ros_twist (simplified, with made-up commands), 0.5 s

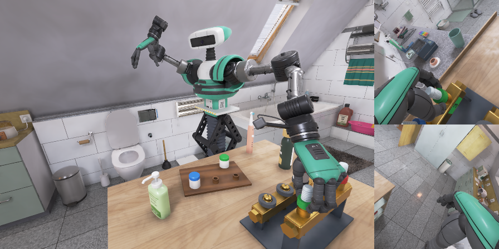R 428 33 1396, 0 0 -100, 100 0 0, 96, tips 15 -12 123, 21 106 124, 4 106 125, -13 107 122, -28 104 102. L 303 808 1073, 1 0 -100, -38 -93 -1, 26, tips 16 -25 124, 24 -67 125, 6 -64 125, -10 -41 57, -21 -40 52. Base. Camera 678 972 1393, -41 -85 -34, -89 46 -7

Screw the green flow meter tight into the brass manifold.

right_twist: {linear: {x: 0.000, y: 0.000, z: 0.000}, angular: {x: 0.00, y: 0.00, z: 0.00}}
right_gripper: {position: 0.096}
right_thumb: {thumb_x: 0.000, thumb_y: 0.000, thumb_z: 0.000}
right_index: {index_x: 0.000, index_y: 0.000, index_z: 0.000}
right_middle: {middle_x: 0.000, middle_y: 0.000, middle_z: 0.000}
right_ring: {ring_x: 0.000, ring_y: 0.000, ring_z: 0.000}
right_little: {little_x: 0.000, little_y: 0.000, little_z: 0.000}
left_twist: {linear: {x: -0.001, y: -0.001, z: -0.001}, angular: {x: 0.00, y: 0.01, z: -0.21}}
left_gripper: {position: 0.009}
left_thumb: {thumb_x: 0.001, thumb_y: -0.017, thumb_z: -0.006}
left_index: {index_x: -0.001, index_y: 0.009, index_z: -0.004}
left_middle: {middle_x: 0.001, middle_y: 0.007, middle_z: -0.002}
left_ring: {ring_x: -0.002, ring_y: -0.005, ring_z: -0.003}
left_little: {little_x: -0.001, little_y: -0.003, little_z: -0.003}
cmd_vel: {linear: {x: 0.000, y: 0.000}, angular: {z: 0.000}}
